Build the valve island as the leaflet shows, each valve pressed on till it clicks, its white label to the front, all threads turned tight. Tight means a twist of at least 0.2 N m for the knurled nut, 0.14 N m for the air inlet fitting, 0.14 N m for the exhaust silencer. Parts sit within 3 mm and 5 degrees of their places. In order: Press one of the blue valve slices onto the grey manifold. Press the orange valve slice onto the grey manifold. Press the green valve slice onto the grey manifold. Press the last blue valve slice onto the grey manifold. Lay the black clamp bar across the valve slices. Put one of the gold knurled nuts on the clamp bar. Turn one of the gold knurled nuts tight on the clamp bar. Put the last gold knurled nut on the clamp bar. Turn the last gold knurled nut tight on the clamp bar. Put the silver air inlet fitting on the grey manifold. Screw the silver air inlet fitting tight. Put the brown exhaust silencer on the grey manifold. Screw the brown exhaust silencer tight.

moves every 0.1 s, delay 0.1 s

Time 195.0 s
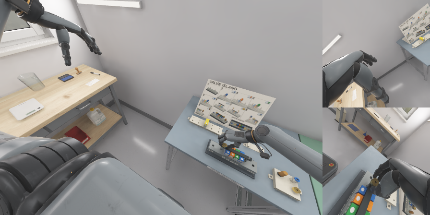C547 R594652316501600501410500544025t515527623i526569624m506567624r487540561e619571224 L426541355500600500448500415096t517513622i529394623m506393625r482393621e382555280

R499499502500441500500t501497500m500502500r500500502e477503554
R498499501500440499500t502499501m500502501r500500506
R499499500499440498500t502504501i500495500m500498501r500500505
R499500500499440498500m500497501
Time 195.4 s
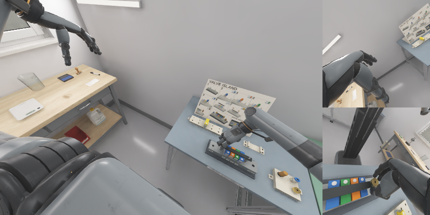C547 R593652316500600502408501462029t516524623i526570625m506570624r487540565e610574244 L426541355500600500448500414096t517513622i529394623m506393625r482393621e382555279

R500499500499440498500t500504500i500495500m500496500e473495535
R500500500499440498500t500502499i500500499m500501500
R500500500499470499500t501513496i500495498m500496498r500500498
R499500500500517499500t502522492i499490497m500491496r500500497
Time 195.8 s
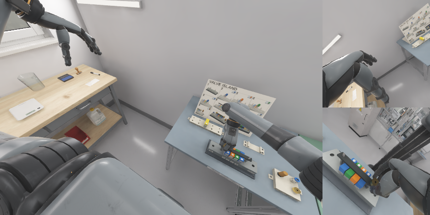C547 R593652316500600501466501406023t517528624i525566624m506567624r487540566e599573258 L426541355500600500448500415096t517513622i529394623m506393625r482393621e382555279

R501499499500549499500t503530489i499486496m500487495e516501483
R502499498500559500500t504530488i499484495m500490496r500500497
R501499498500560501500t505530488i499484495r500500497
R501499497501560501500t506527490m500492497r500500497e531501453
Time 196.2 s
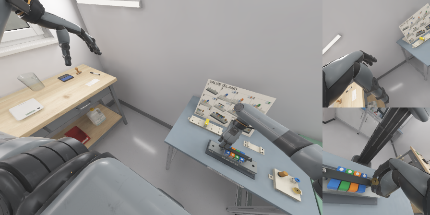C547 R593652316501600501415501448016t515531623i525565624m506562622r487540563e604574252 L426541355500600500448500415096t517513622i529394623m506393625r482393621e382555279

R500499497501560501500t506523492i499488497m500493498r500500497
R500499497500560501500t505518494i499490498m500495499
R499499497500556501500t502509498i500495499m500498499r500500499e521490450
R499499497501550501500t499500500i500499500m500500499r500500502
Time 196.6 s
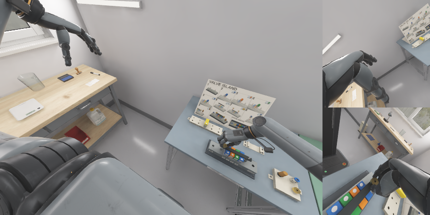C547 R594652316501600500405501532017t516531623i525566625m506563623r487540559e615574231 L426541355500600500448500415096t517513622i529394623m506393625r482393621e382555279

R499499498501542501500t499499499i500500499m500500499r500500502
R498500499501512501500t500499499i500501499m500501499
R498500499501478500500t501499500i500502500m500501500
R499500500500458500500t501498500i500503500m500502500
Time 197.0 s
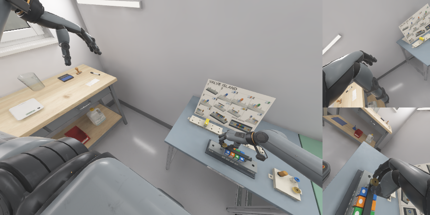C547 R594652316501600501423500563022t514528623i525567624m506565623r487540561e620570220 L427541355500600500448500415096t517513622i529394623m506393625r482393621e382555280

R500500501500448500500t501493501i500504501m500506501r500500502e485508544
R499500501500442499500t501494500m500507501r500500504
R499499501500440499500i500501500m500504501r500500504
R499499500499440499500t501506500i500496500m500497501r500500504e470500553
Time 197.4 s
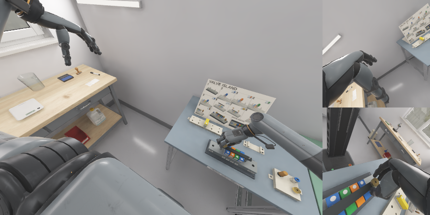C547 R593652316500600502400500491033t516523623i526571625m506571624r487540564e614574236 L426541355500600500448500415096t517513622i529394623m506393625r482393621e382555279

R499500500499440498500t501505501i499494500m500496501r500500502
R500500501499440497500m500495500
R500500500499441498500t501500500i500499500m500499500e477495529
R500499500499455498500t501510497i500496498m500496498r500500499
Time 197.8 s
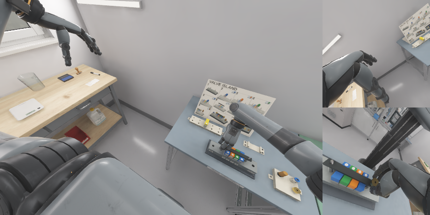C547 R593652316499600502444501417024t517526624i525566625m506567625r487540567e602574255 L426541355500600500448500414096t517513622i529394623m506393625r482393621e382556279

R501499500500498498500t502521494i499489497m500490497r500500497
R501500500500539499500t502527490i499485495m500487495
R502500499500557500500t503527490i499484495m500490496r500500497e520503476
R502500498500560501500t504524491i499486495m500493497r500500497
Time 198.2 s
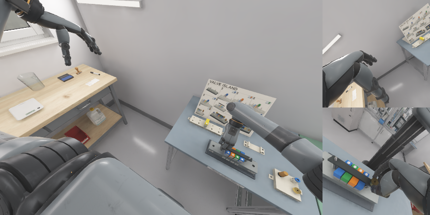C547 R593652316501600501434501424016t516531623i525565624m506561623r487540564e601573256 L427541355500600500448500415096t517513622i529394623m506393625r482393621e382555279

R501499498500560501500t505520493i499488497m500495498r500500497e530501456
R500499498500560500500t505516495i499490498m500496499r500500497
R500500498500560500500t505513496i499492498m500497499r500500497e527497446
R500500498501558501500t502508498i500495498m500498499r500500499
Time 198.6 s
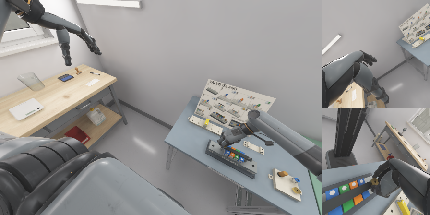C547 R594652316501600500400501502017t516530623i525565625m506562623r487540560e612574239 L426541355500600500448500415096t517513622i529394623m506393625r482393621e382555279

R500499497501552501500t500502500i500499500m500499500r500500501e518487455
R500500498501547501500t499500500i500501500m500501500r500500502
R499500499501525501500t500499500i500501500m500501500
R499500499501490500500t500498500i500501500m500501500e497509501
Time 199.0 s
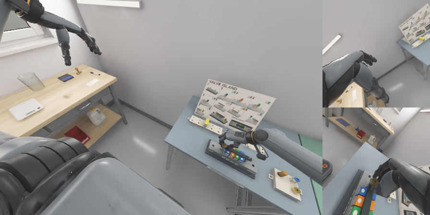C547 R594652316501600500427500568020t515529623i525567625m506563623r487540561e619570221 L426541355500600500448500415096t517513622i529394623m506393625r482393621e382555279

R499500499500465500500t500498500i500502500m500502500
R499501500500452500500t501494500i500505500m500506500r500500502
R499500502500445500500m500507500r500500504
R499500501499441499500i500502499m500506500r500500504
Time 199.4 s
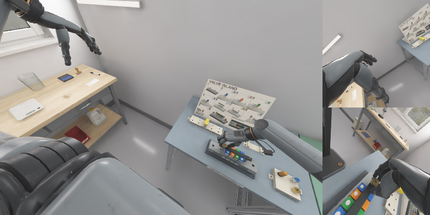C547 R593652316500600501402500521028t515525623i526571625m506568624r487540562e616574228 L426541355500600500448500415096t517513622i529394623m506393625r482393621e382555279

R499499501499440499500t501498500m500502501r500500503
R499499500499440499500i500499500r500500502e471491551
R499499500500440498500
R501499501500441498500
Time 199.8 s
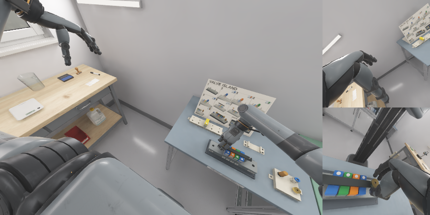C547 R593652316499600501421500438033t516522623i526571624m506572625r487540566e606575250 L427541355500600500448500414096t517513622i529394623m506393625r482393621e382555279

R501500500499442498500e480494524
R501499501500460498500
R501500501500483498500
hold
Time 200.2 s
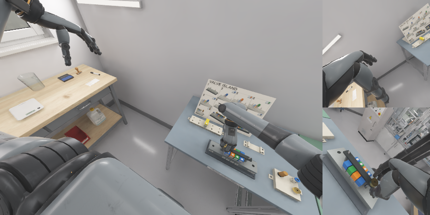C547 R593652316499600501477501403033t516522623i526571625m506572625r487540566e599572259 L427541355500600500448500414096t517513622i529394623m506393625r482393621e382555279

R501500500
Rt500501500i500499500m500498500
R500500500500500499500t500504500i500495500m500495500
R500500499m500495500
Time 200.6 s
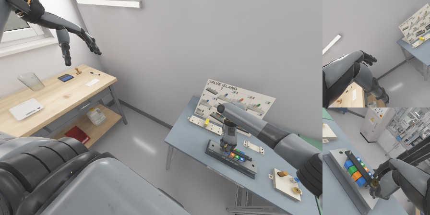C547 R593652316500600501478501402032t517523623i526570625m506570625r487540566e598572260 L426541355500600500448500415096t517513622i529394623m506393625r482393621e382555279

Rt500504500i500495500m500495500
R501500499500502500500t500503500
R501500500501520500500t500503500
R501500500501543500500i500498499m500498499
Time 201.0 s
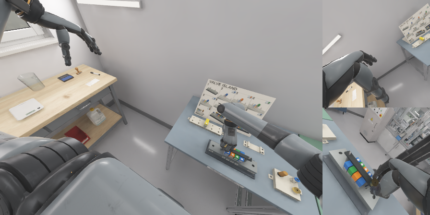C547 R593652316501600501474501403022t516526623i525565625m506565625r487540566e598572260 L426541355500600500448500415096t517513622i529394623m506393625r482393621e382555279

R501500500501556501500t501507499i500496499m500497499r500500497e518504480
R501500500501559501500t501507498i500495499m500496499
R502499499501559501500t502509498i500494499m500496499r500500497
R501499499501559501500t502509497m500496498r500500497e530500452
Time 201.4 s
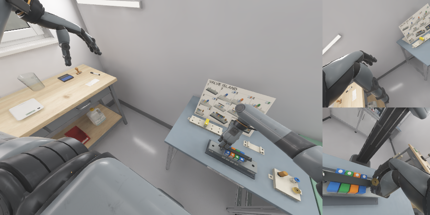C547 R593652316502600501412502452019t516529623i525565625m506563624r487540564e605574251 L426541355500600500448500415096t517513622i529394623m506393625r482393621e382555279

R501499499501560501500t502510497i499493498r500500497
R501499498501559501500m500495498e524494447
R501499498501554501500t501504500i500497500m500498500r500500501
R501499498502548501500t500499500i500501500m500501500r500500502e514487461
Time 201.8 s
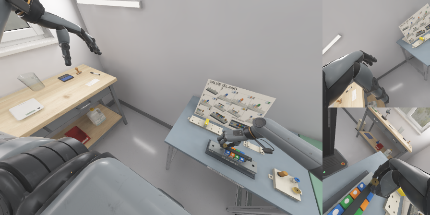C547 R594653316502600500407502536018t516529623i525565625m506563624r487540561e616573230 L426541355500600500448500415096t517513622i529394623m506393625r482393621e382556279

R500499499502537501500t500498500i500501500m500501500
R500500499501504500500t500498500i500502500m500502500
R500500500500472500500t500498500i500502500m500502500
R500501501500455500500t500496500i500505499m500504499
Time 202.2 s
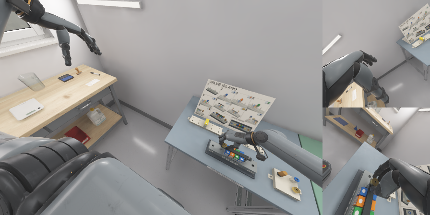C547 R594652316501600500421501561024t516527623i525568625m506566625r487540563e620570221 L427541355500600500448500415096t517513622i529394623m506393625r482393621e382556280

R499501501500447500500t501496500m500506499r500500502
R499500501500442499500m500504500r500500503e479505552
R499499500499440499500i500500501r500500503
R499499500499440499500t500504501i500497501m500497501r500500502
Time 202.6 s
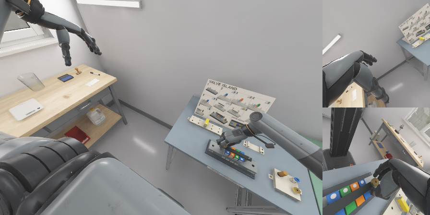C547 R594652316501600502401501487032t516523623i526572624m506571624r487540565e613574237 L426541355500600500448500414096t517513622i529394623m506393625r482393621e382555279

R499500500499440498500i500496500m500496500e470497545
R499500500499440498500t500504500i499493499m500495500r500500501
R500499501499440498500t500501500i500498500m500499500
R500499500499462498500t501507498i500497499m500498499r500500499
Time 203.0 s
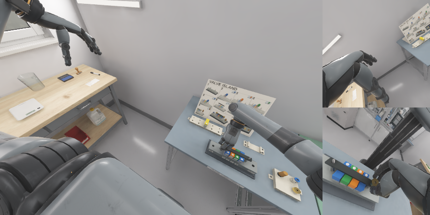C547 R593652316500600502447501415024t517526624i525566624m506567624r487540567e602573255 L427541355500600500448500415096t517513622i529394623m506393625r482393621e382555279

R501500500500508498500t501513496i500495498m500496498r500500497e502498499
R502500499500544499500t502518494i499491497m500493497
R502500499500557500500r500500497
R502500498500560501500t504516495i499491498m500496499r500500497e528501463
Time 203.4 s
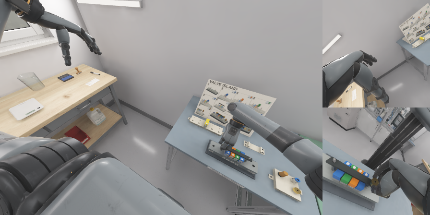C547 R594652316501600501431502427018t515530622i525566624m506563622r487540564e601573256 L427541355500600500448500415096t517513622i529394623m506393625r482393621e382555279

R501499498501560501500i499490498r500500497
R500499498501560501500t504515496m500496499r500500497
R500499498501560501500t504516496m500495499r500500497e526496445
R500499498501557501500t503509498i500495499m500497499r500500499
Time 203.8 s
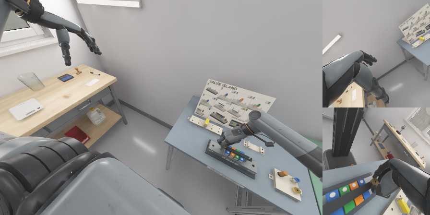C547 R594652316501600501400501507017t515530623i525565624m506562623r487540560e613574238 L426541355500600500448500415096t517513622i529394623m506393625r482393621e382555279

R500499498501551501500t501501500i500500499m500500499r500500502
R500500498501546500500t501499500i500501500m500501500
R500500499501519500500t501498500i500502500m500501500
R499500499501484501500t501498500i500502500m500501500e496509507
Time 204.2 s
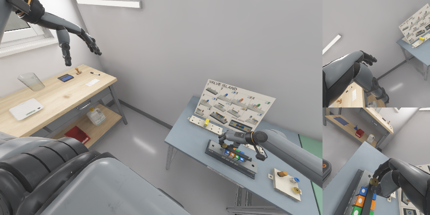C547 R594652316502600500427501569021t514529623i525567624m506565623r487540561e619570220 L426541355500600500448500415096t517513622i529394623m506393625r482393621e382556279

R499500500500462500500t501498499i500502500m500501499
R499501501499450500500t500497500i500503500m500502499
R500500502499443499500t500498500i500501500m500502499
R499499501499441499500m500501500
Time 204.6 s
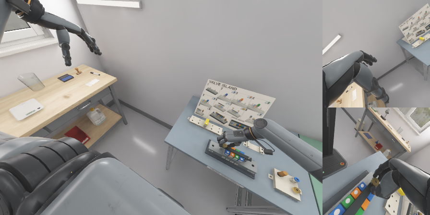C547 R594653316501600501401501517026t515526623i526570624m506567623r487540561e616574229 L426541355500600500448500414096t517513622i529394623m506393625r482393621e382556279

R499499500499440499500t502501501i500498500m500501502r500500505
R499499500499440499500t502503501i500496500m500499502e471495548
R499500500499440498500m500498501r500500504
R500500501499440498500t501499500i500496500m500496500
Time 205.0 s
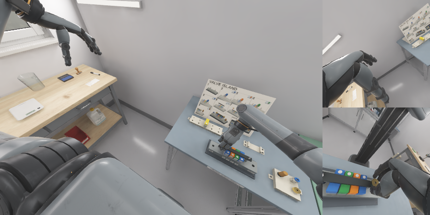C547 R594652316500600502424501435025t517527624i525568624m506568624r487540566e605575250 L427541355500600500448500414096t517513622i529394623m506393625r482393621e382555279

R500500501499448498500t500503499i500501500m500499500
R500499500500489498500t500510497i500498499m500498499r500500498e497496505
R501499499500533498500t501518495i499493498m500494497r500500497
R503500499500555500500t502520494i499491498m500492497r500500497
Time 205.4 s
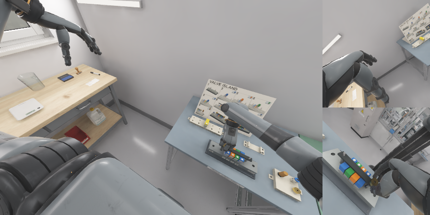C547 R593652316501600501456502410020t516529623i525566624m506565624r487540565e599574258 L427541355500600500448500414096t517513622i529394623m506393625r482393621e383555279

R503500498500560501500r500500497e526504466
R502499498501561500500t506518495m500497499r500500497
R501499498501561500500t508517495i499491498r500500497e531501449
R501499498501561501500t510516496i499492498r500500497
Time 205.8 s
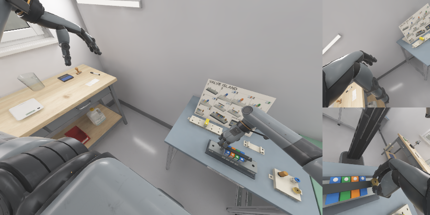C547 R593652316502600501403502475016t511531622i525566624m506562623r487540561e608575245 L426541355500600500448500415096t517513622i529394623m506393625r482393621e382555279

R501500497500560501500t508511497i499494498m500498499
R500499495500556501500t503503499i500498499m500501500r500500501e518491450
R500499496501551501500t498499500i500500499m500502501e514486459
R499499497502531501500t499498500i500501500m500502500e508490476
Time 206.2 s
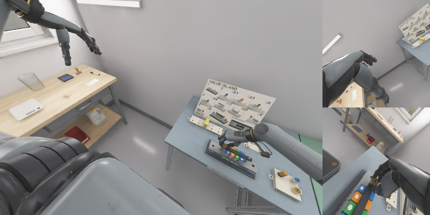C547 R594652316502600500416502555018t510531622i525567624m506563623r487540560e617574224 L426541355500600500448500415096t517513622i529394623m506393625r482393621e382555279

R499500499501494501500t500498500m500502500
R500501501500466500500t500497500i500501500m500501499
R499501501500451500500t501494500i500504500m500504500r500500501
R499500500500444500500t504494501m500506501r500500503
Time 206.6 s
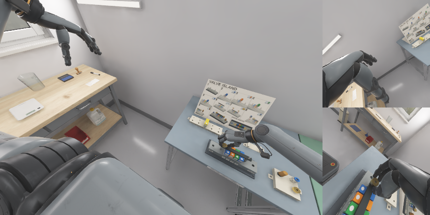C547 R594652316501600501409501541023t510528622i526569624m506566623r487540561e618573224 L426541355500600500448500415096t517513622i529394623m506393625r482393621e382555279

R499499500499441499500t505495501i500502500m500506501r500500504e477502554
R499499501499440499500t504498501m500502501r500500504
R500499501499440498500t503499500i500499500
R500500501499441498500e471495541
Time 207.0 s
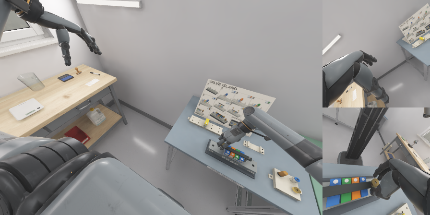C547 R593652316500600501410500457033t515523623i526572624m506572624r487540565e609575245 L426541355500600500448500414096t517513622i529394623m506393625r482393621e382555280

R500500501499441498500r500500501
R500499500500442498500
R500499500500460498500
R501500500500483498500
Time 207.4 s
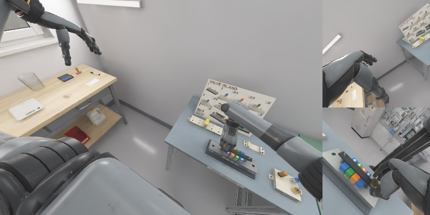C547 R593652316500600501472501404032t516522623i526571624m506571624r487540567e599574258 L427541355500600500448500415096t517513622i529394623m506393625r482393621e382555279

hold
hold
hold
hold
